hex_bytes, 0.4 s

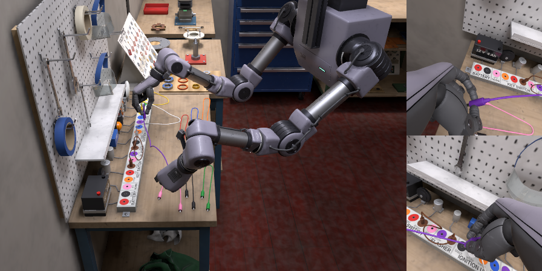R -225 837 1402, 3 96 -28, -99 0 -10, 3, tips 15 38 124, 21 56 125, 5 56 125, -12 43 56, -28 40 51. L -102 858 1042, -1 69 73, 81 -42 41, 1, tips 15 -34 108, 22 -55 109, 5 -45 63, -12 -42 56, -28 -40 51. Base. Camera 1000, 0 56 83, 100 0 0

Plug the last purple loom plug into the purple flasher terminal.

3109118356F25DBBD2FFF800800800800800800800800800800800800800800800AEC7EBBD6691A5A82CFE8800800800800800800800800800800800800800800800800800800
